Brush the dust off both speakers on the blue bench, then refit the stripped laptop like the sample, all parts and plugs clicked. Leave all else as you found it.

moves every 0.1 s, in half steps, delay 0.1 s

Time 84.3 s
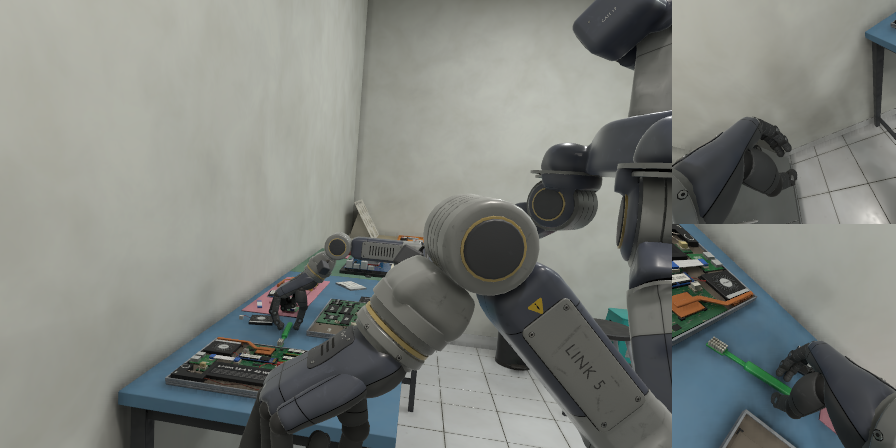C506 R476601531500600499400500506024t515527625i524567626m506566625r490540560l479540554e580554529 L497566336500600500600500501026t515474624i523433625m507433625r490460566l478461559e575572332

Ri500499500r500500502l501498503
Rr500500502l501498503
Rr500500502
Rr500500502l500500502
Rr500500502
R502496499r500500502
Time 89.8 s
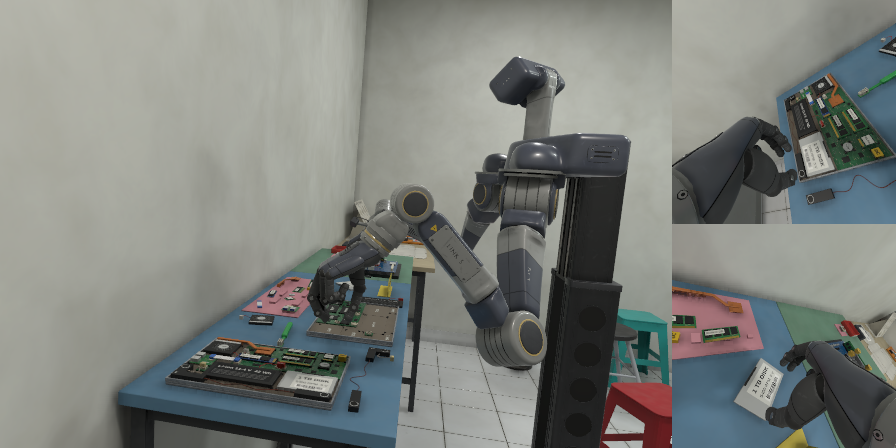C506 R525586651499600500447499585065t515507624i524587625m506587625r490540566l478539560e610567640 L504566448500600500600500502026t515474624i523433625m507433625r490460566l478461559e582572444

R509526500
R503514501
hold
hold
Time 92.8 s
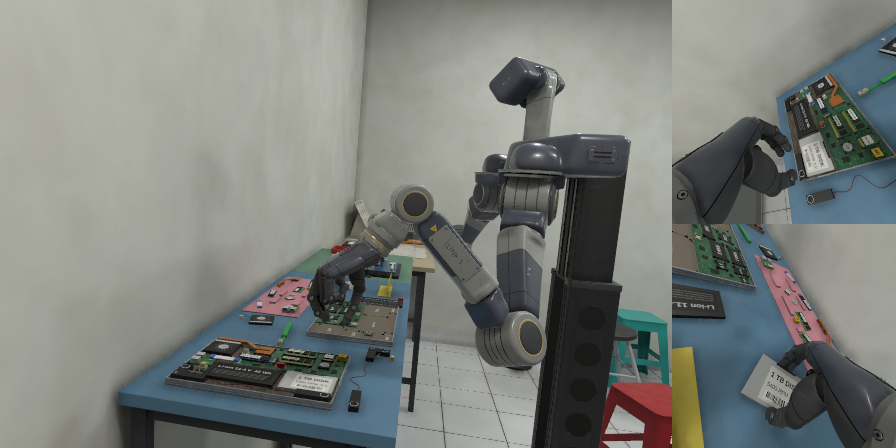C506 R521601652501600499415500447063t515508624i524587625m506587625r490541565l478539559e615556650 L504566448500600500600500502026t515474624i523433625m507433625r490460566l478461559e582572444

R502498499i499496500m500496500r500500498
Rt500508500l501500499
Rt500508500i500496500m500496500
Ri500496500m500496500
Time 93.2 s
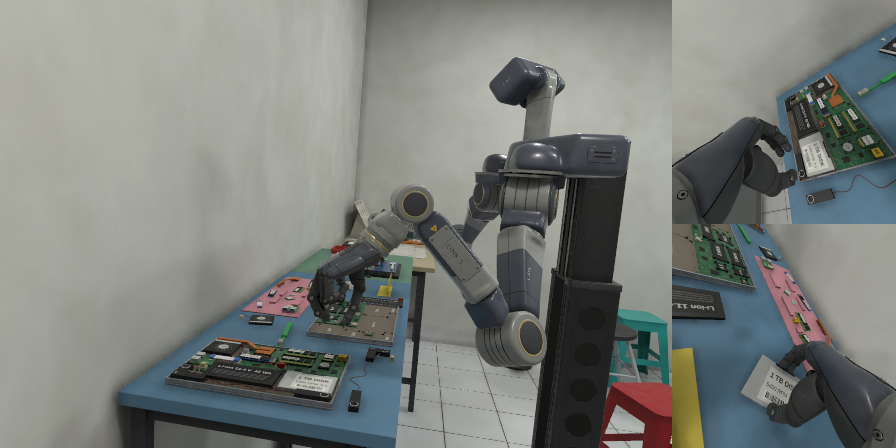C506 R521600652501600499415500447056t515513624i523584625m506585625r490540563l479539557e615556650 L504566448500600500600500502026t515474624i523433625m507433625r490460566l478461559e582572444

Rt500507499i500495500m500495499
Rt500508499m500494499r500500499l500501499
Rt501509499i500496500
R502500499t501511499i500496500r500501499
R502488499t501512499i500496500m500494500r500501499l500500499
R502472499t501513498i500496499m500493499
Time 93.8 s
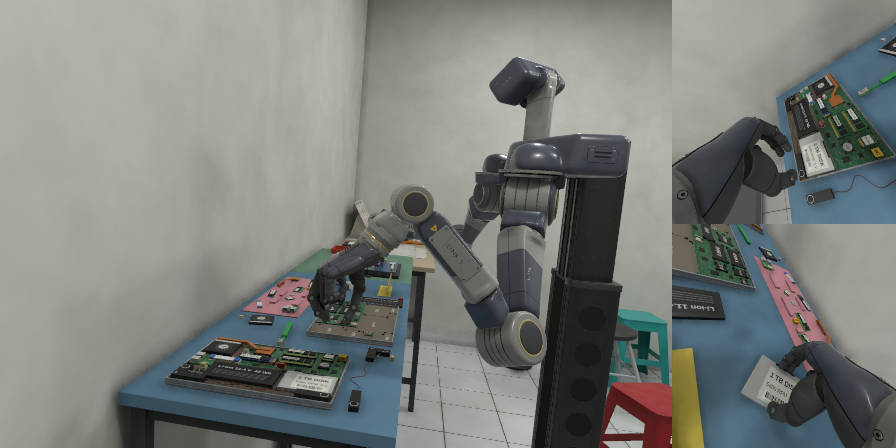C506 R521599652501600499415500447052t515515624i524581626m506584625r490541562l479540556e615556650 L504566448500600500600500502026t515474624i523433625m507433625r490460566l478461559e582572444

R502460499
R502458499t501515498i499494499m500491498r499500499l500500499
R502470499
Rt501517497i499493500m500490498r500500498
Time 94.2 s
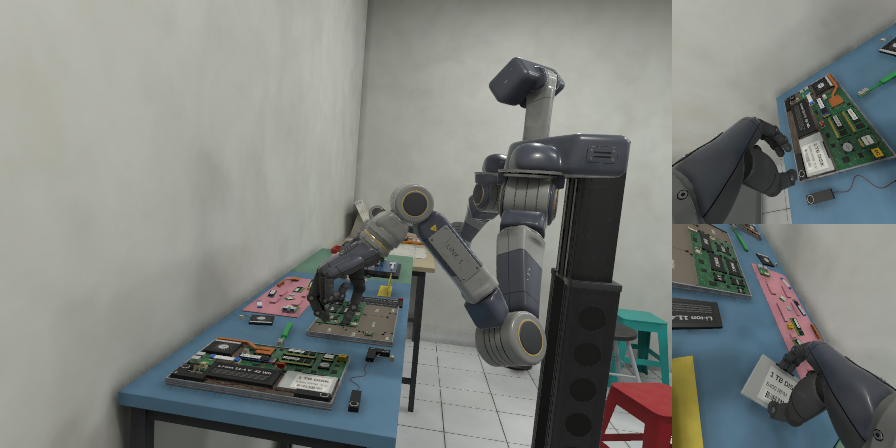C506 R521592652501600499415500448052t515515624i524581625m507583625r490541561l478540555e614554651 L504566448500600500600500502026t515474624i523433625m507433625r490460566l478461559e582572444

R502496499t501518497i499492500
Rt502520497m499489498l501500499
hold
Rt502522496i499491499m500488498l500501499
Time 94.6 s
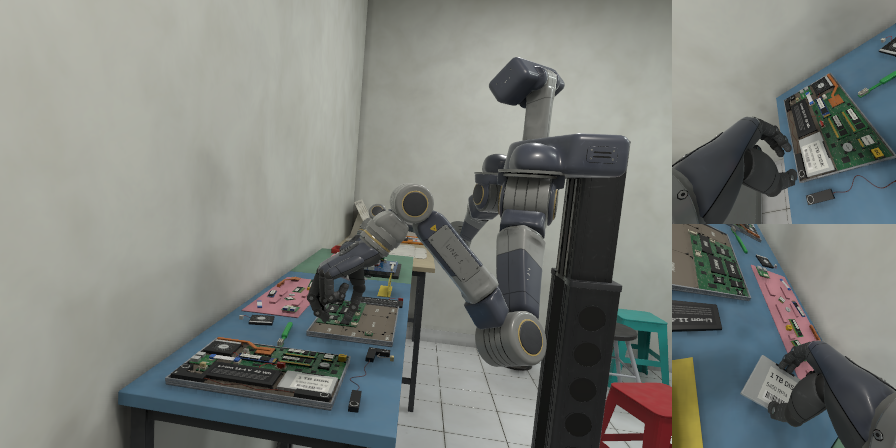C506 R521592652501600499415500447052t514515624i523581626m506583625r490541560l479540554e614553652 L504566448500600500600500502026t515474624i523433625m507433625r490460566l478461559e582572444

R503492496
R505464475501506502500t502524495i499489499m500487497r499501499e511492504
R512438449501514502500t503525495m500486497l500500499e521492505
R519446419500522500500t503526494i499488498r500501499e528506497
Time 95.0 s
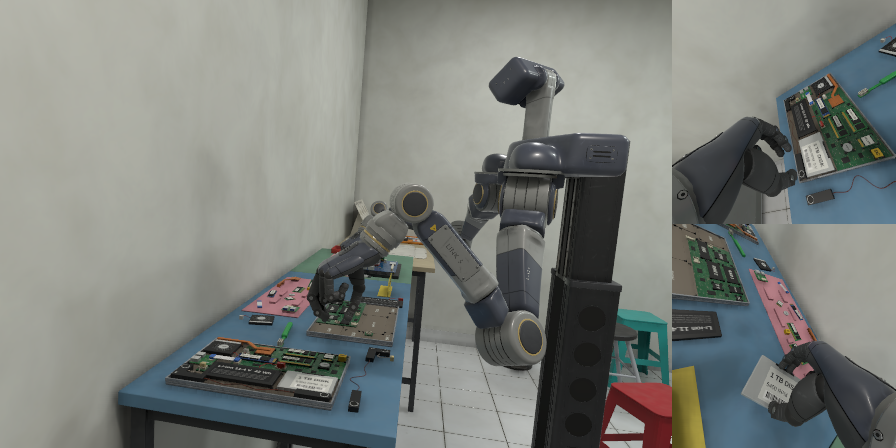C506 R521586648500600499413500450052t514515624i523581626m506584626r490542559l478541553e615553652 L504566448500600500600500502026t515474624i523433625m507433625r490460566l478461559e582571444

R523470394500530500500t503527494m499485497r500500499e529522486
R525488382498534501500t503529493i499487498e521532476
R525496377498534501500t504530493m499484496r500500499e511538472
R525500376498534501500e494538470
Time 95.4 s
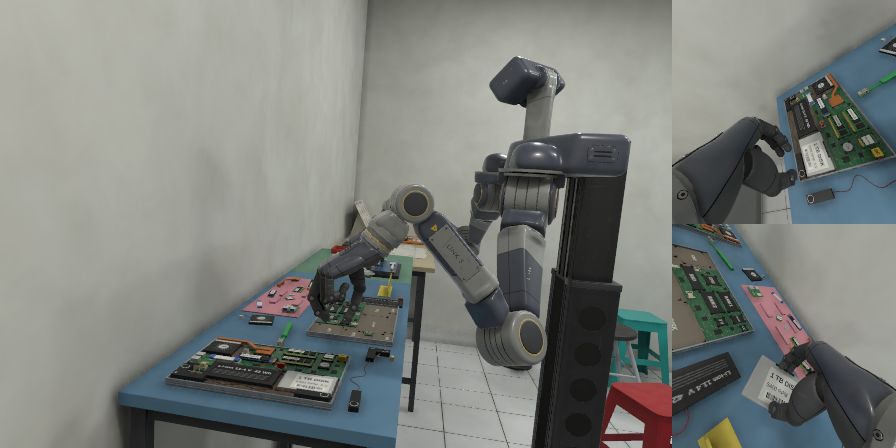C506 R527581625500600499404500471052t513515624i523581625m506584626r490542558l478541553e622557649 L504566448500600500600500502026t515474624i523433625m507433625r490460566l478461559e582571444

R524504378498534501500t504532492i499485498m500483496r500501499l501501499e479540468
R525512380498534501500t504533491r500501499e469542460
R525520382500534500500t504534490i499484497m499482495l500501499e458546452
R525526385500532500500e451546442
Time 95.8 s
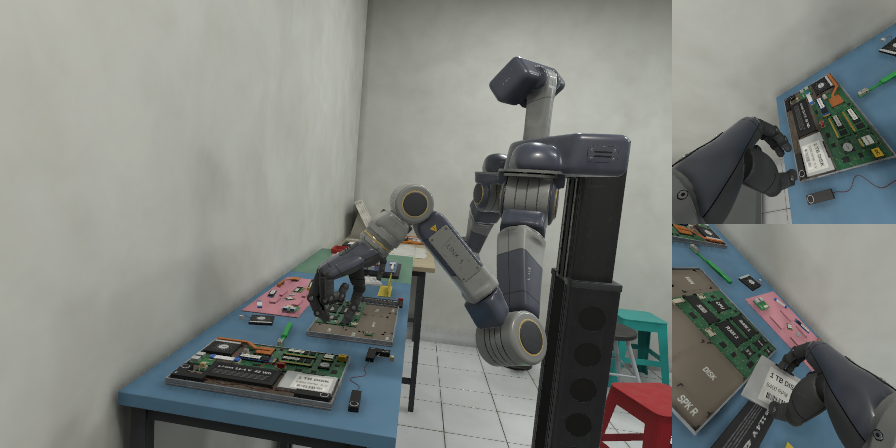C506 R533584595499600499400499500051t513515624i524580625m507584626r490543557l478542552e616568638 L504566448500600500600500502026t515474624i523433625m507433625r490460566l478461559e582571444

R523530390499530503500e451544438
R518538417499524503500e469534448
R512542449500516500500e491522464
R505532479500508500500
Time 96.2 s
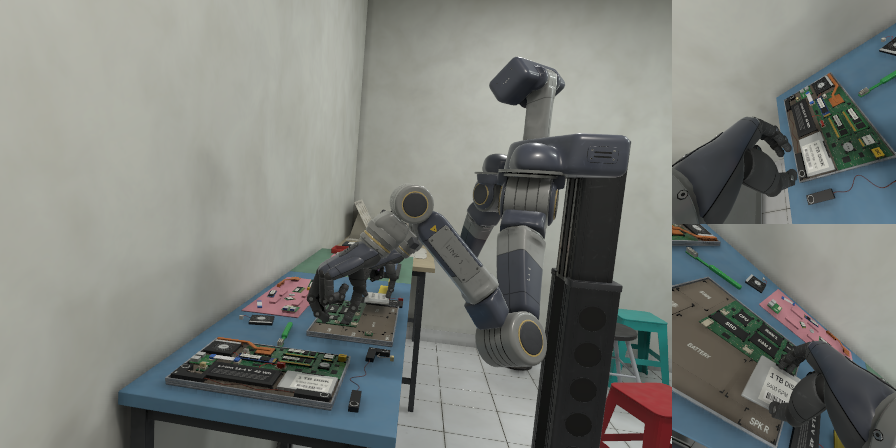C506 R537591577498600498401498516051t513515624i524580625m507583625r490543557l478542551e610575629 L504566448500600500600500502026t515474624i523433625m507433625r490460566l478461559e582572444

R503518496
hold
hold
hold
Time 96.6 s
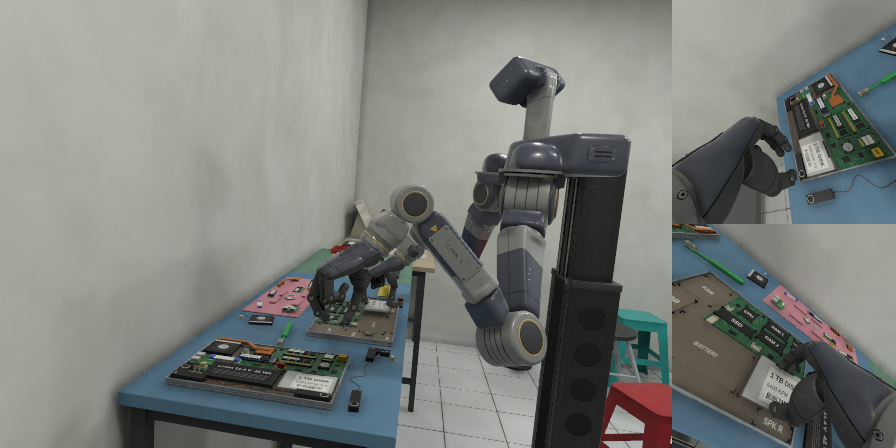C506 R537595576498600498402498518051t513515624i524580625m507583625r490543557l478542551e611576627 L504566448500600500600500502026t515474624i523433625m507433625r490460566l478461559e582571444

hold
hold
hold
R502500504
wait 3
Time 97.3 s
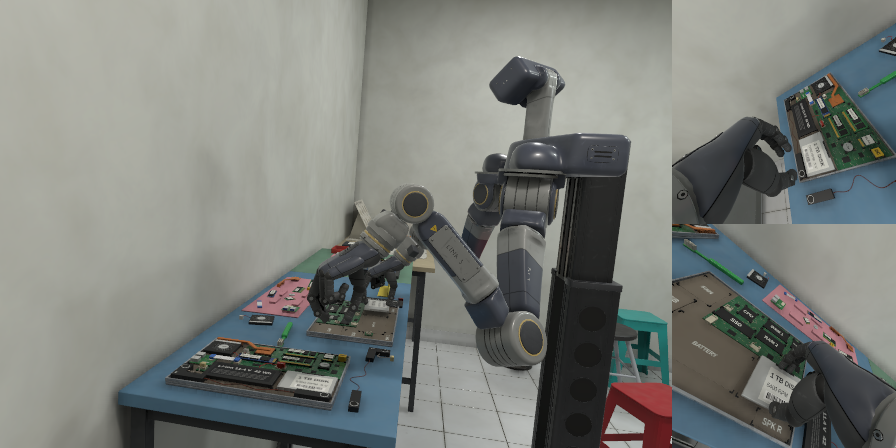C506 R537595576498600499402498518051t513515624i524580625m507583625r490543557l478542551e611576627 L504566448500600500600500502026t515474624i523433625m507433625r490460566l478461559e582571444

R503506501502506499500
R501512502501510497500
R501510502
R503506501
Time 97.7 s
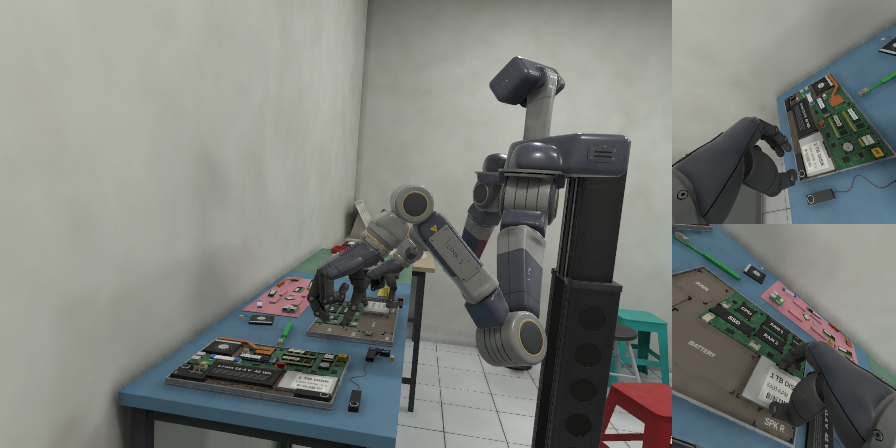C506 R537597576499600499403499523051t513515624i524580625m507583625r490543557l478542551e611577626 L504566448500600500600500502026t515474624i523433625m507433625r490460566l478461559e582571444

hold
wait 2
R501500502t504531492i499486498m499484496
Rt503517497i499493499m499490498r500499502l500499501
Rt502501500i500501500m500498500r500498506l501499504
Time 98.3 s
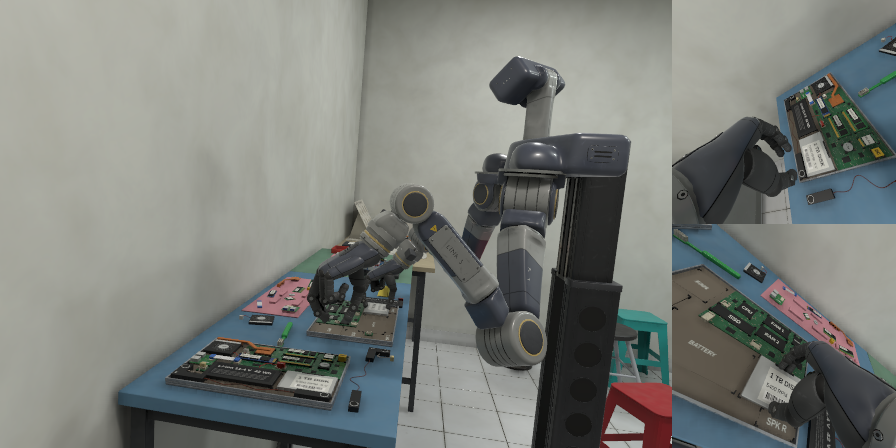C506 R537597576499600499403499523051t514515624i524580625m507583625r490543557l478542551e611577626 L504566448500600500600500502026t515474624i523433625m507433625r490460566l478461559e582571444

Rt501495500i500504500m500501500r500498508l501498505
Rt501494500
Rt501494500r500499503
Rt501495500r500500502l500500502
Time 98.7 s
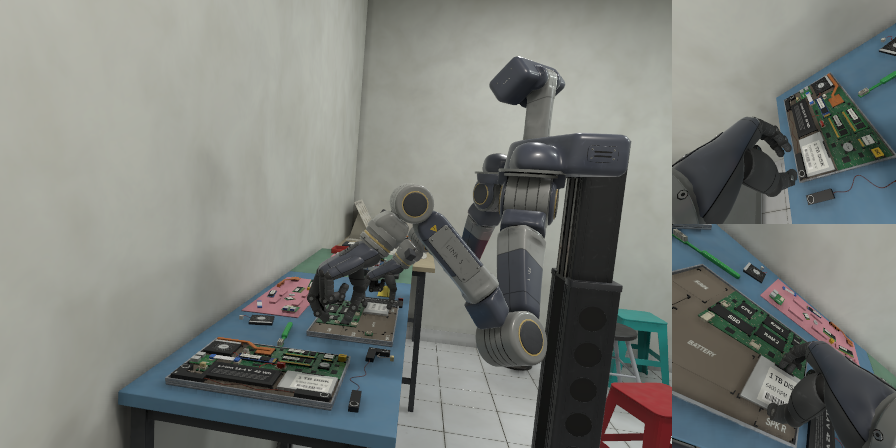C506 R537597576499600499403499523057t515512624i524583625m507584625r490541565l479540556e611577626 L504566448500600500600500502026t515474624i523433625m507433625r490460566l478461559e582571444

Rt501496500
R503492501r500500501l500500502
R503476501t501500500
R502468499t500502500
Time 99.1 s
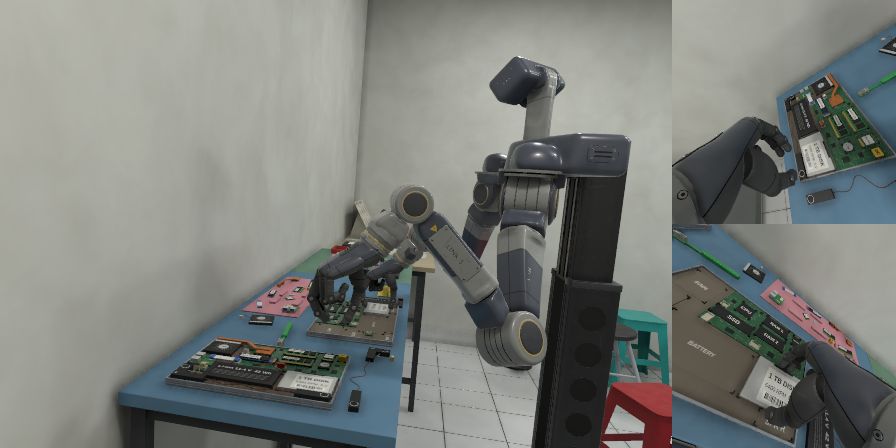C506 R537595576499600499403499523062t516507624i524584625m507584625r490540566l478540559e610577625 L504566448500600500600500502026t515474624i523433625m507433625r490460566l478461559e582571444

R502468499
R503474501
R503486501l501499501
hold
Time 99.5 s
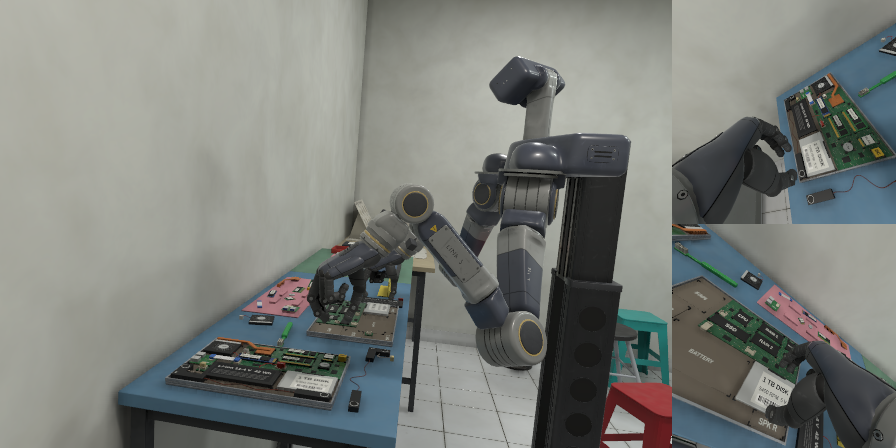C506 R537590576499600499403499523060t516509624i524584625m507584625r490540566l478540559e607577624 L504566448500600500600500502026t515474624i523433625m507433625r490460566l478461559e582571444

hold
hold
B496501500
B484501500
B468501500
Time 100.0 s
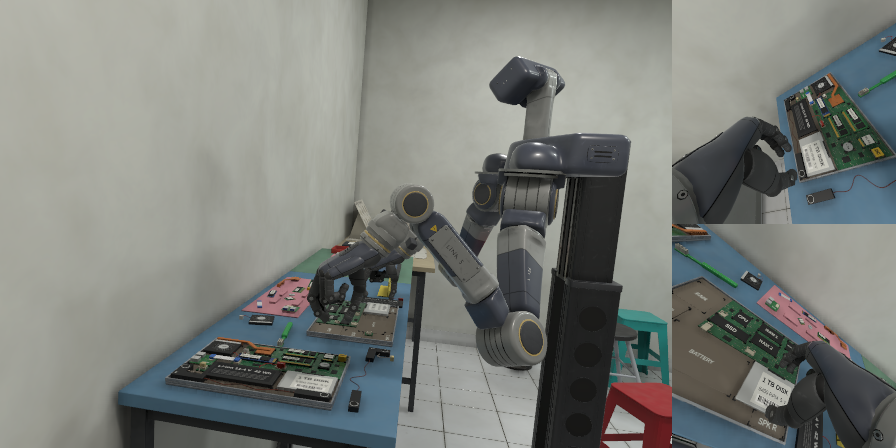C506 R537590576499600499403499523060t516509624i524584625m507584625r490540566l479539560e609577623 L505566448500600500600500502026t515474624i523433625m507433625r490460566l478461559e584571443

B455501500
B449502500
B451502500
B459502500
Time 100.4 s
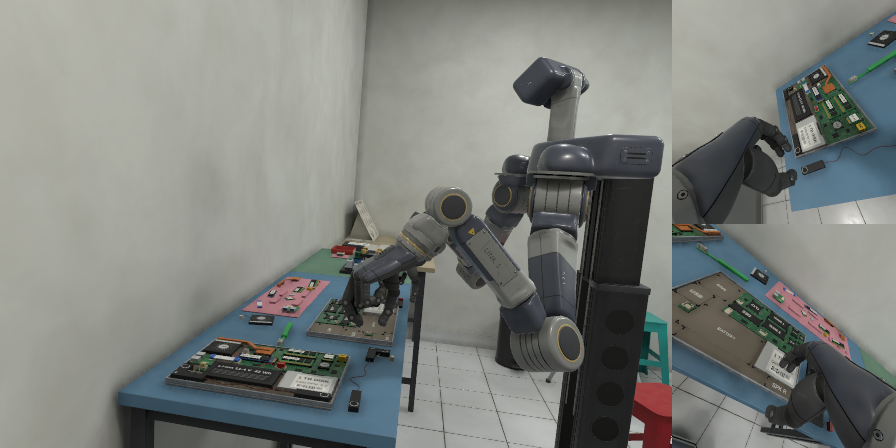C506 R555589572499600499403499523060t516509624i524584625m507584625r490540566l479539560e624577620 L523566444500600500600500502026t515474624i523433625m507433625r490460566l478461559e600572440

B474501500
R491504505
hold
hold
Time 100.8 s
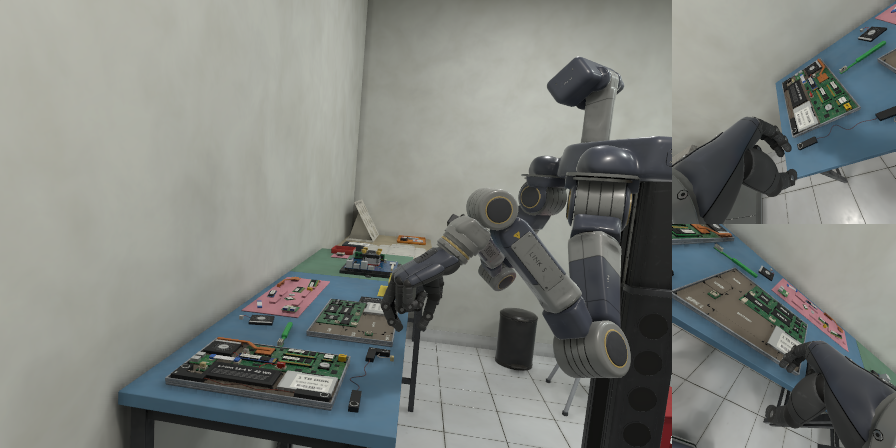C506 R567589569498600499403498523060t516509624i524584625m507584625r490540566l479539560e636577617 L535566441500600500600500502026t515474624i523433625m507433625r490460566l478461559e611571437

hold
hold
hold
hold
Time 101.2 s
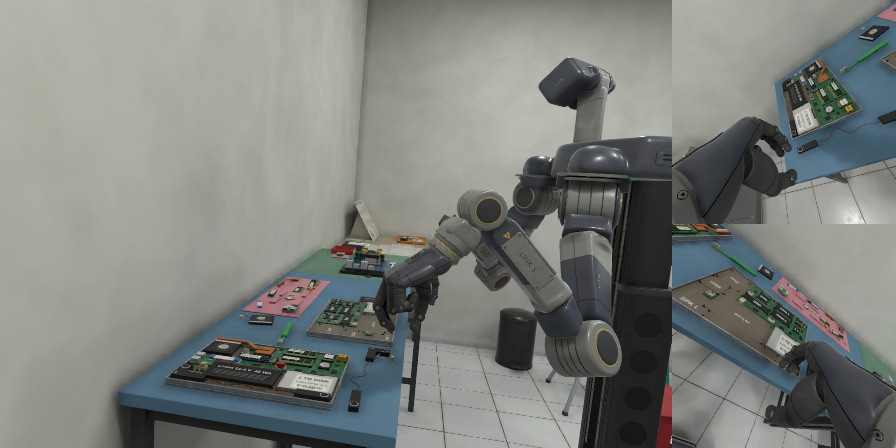C506 R566590570499600499403499523060t516509624i524584625m507584625r490540566l479539560e636577618 L533566441500600500600500502026t515474624i523433625m507433625r490460566l478461559e611571438

hold
hold
hold
hold
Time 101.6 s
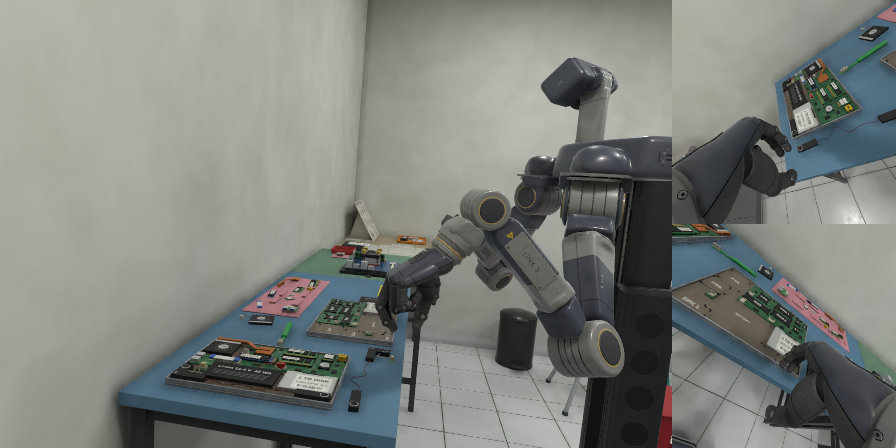C506 R566590569499600499403499523060t516509624i524584625m507584625r490540566l479539560e636577618 L533566441500600500600500502026t515474624i523433625m507433625r490460566l478461559e611571437

Rt500498501i499504501m499493498
Rt499491501i496511501m498475487
Rt499484499i493517499m499464469
Rt500482498i493516498m500471460
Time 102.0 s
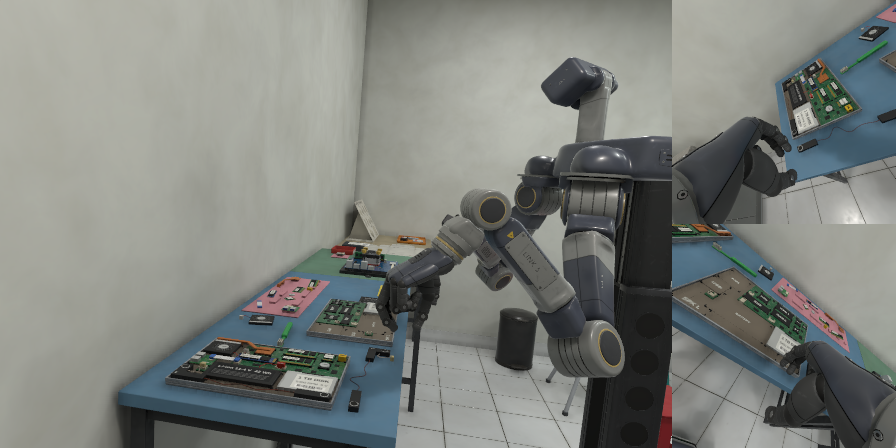C506 R566589569499600499403499523060t515506625i522589626m505574622r490540566l479539560e636577618 L534566441500600500600500502026t515474624i523433625m507433625r490460566l478461559e611571437

Ri495510498m501485468
Ri498505499m501495483
Rm501498493
Rm501499494
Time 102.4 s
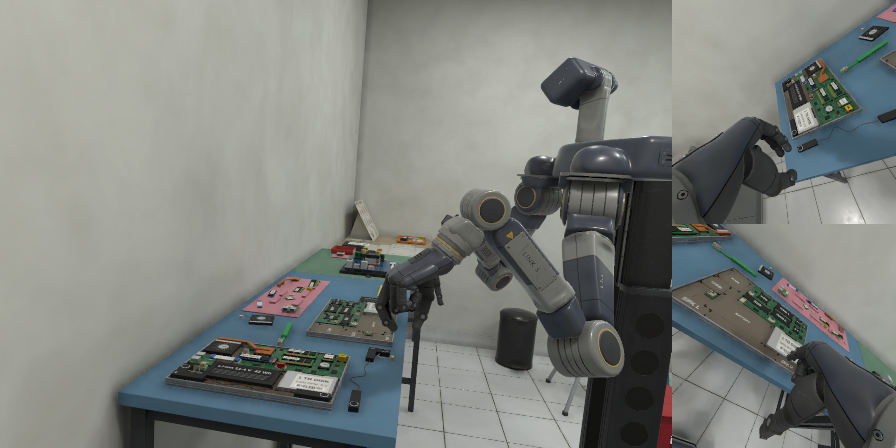C506 R566590569499600499403499523071t515488623i515605624m506544579r490540566l479539560e636577618 L533566441500600500600500502026t515474624i523433625m507433625r490460566l478461559e611571437

R501498511t500504501i500496501m500500496
R498490544t500511501i500487502
R494482581500498500500t500513501i500483501
R490476608t500513500i500486500
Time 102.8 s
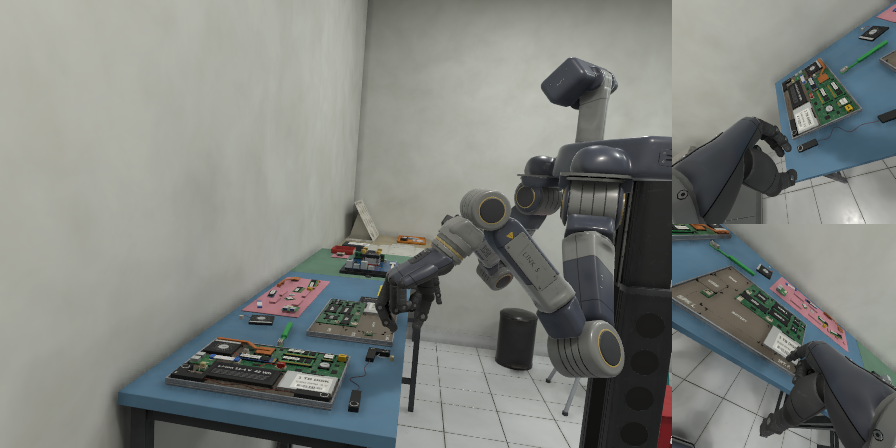C506 R566589573499600499403499523064t515493624i515600625m506543575r490540566l479539560e638576619 L533566441500600500600500502026t515474624i523433625m507433625r490460566l478461559e611571437

R488474623500496500500t500512500i500488500e542470548
R487476625t500513500i500487500e540468547
R489486620500498500500t500513500i500487500e538472535
R491512598500498500500t500511500i500488500e540486513
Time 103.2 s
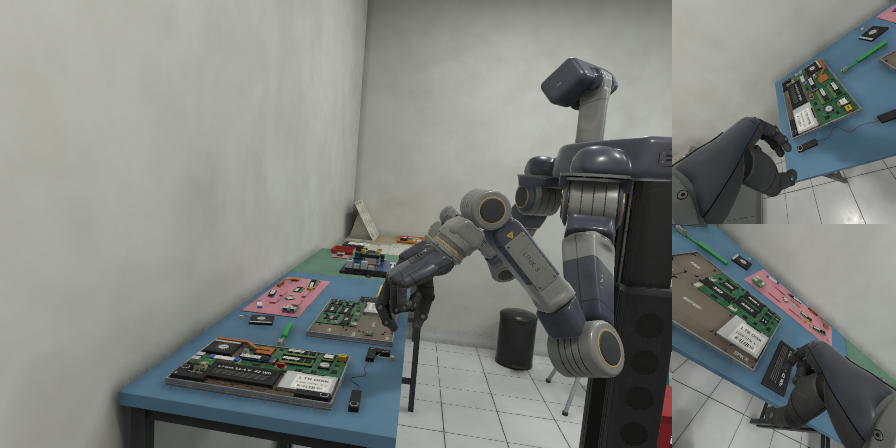C506 R562584599499600499402499520038t515509624i515581625m506544574r490540566l479539560e647571629 L533566441500600500600500502026t515474624i523433625m507433625r490460566l478461559e611572437

R494536572500498500500t500509500i500489500
R498542537t500509500i500496500
R501532511t500508500i500496500
R502518499t501507498i501490498m500500499r500500499l500500499
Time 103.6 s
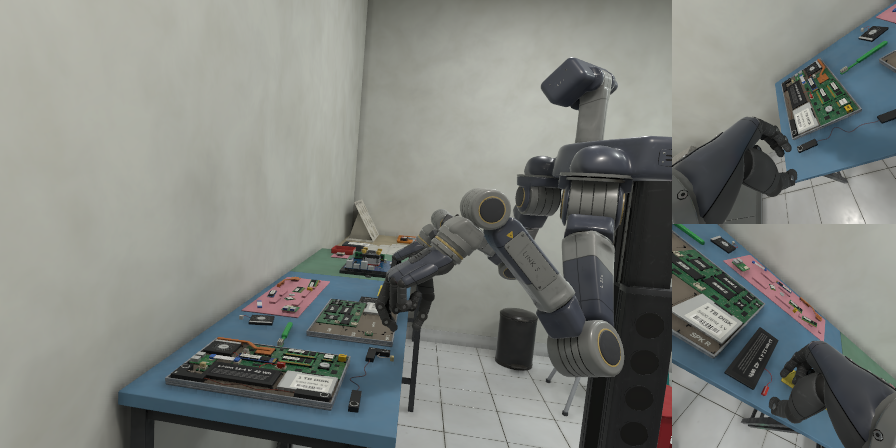C506 R560589615500600499402500519019t515522625i516568625m506543574r490540566l479539560e655570630 L533566441500600500600500502026t515474624i523433625m507433625r490460566l478461559e611572437

Rt500502500i500497500m500501500l500501500
R502502499t500508498i500493498m500500499l500500499
Rt501519494i502484494m500500497r500500497l500500498
Rt500503499i500497499m500499500r499500500l500499500
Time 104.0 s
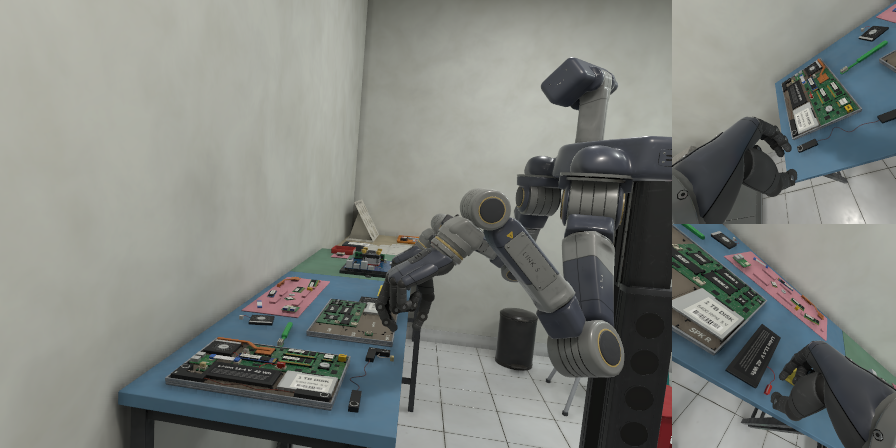C506 R560592615500600499402500519010t516528624i516563625m506544574r490540566l479539559e657571628 L533566441500600500600500502026t515474624i523433625m507433625r490460566l478461559e611572437

Rt499493502i498509502m500500501r500500501l500500501
Ri498513504m500500502
hold
R502502499
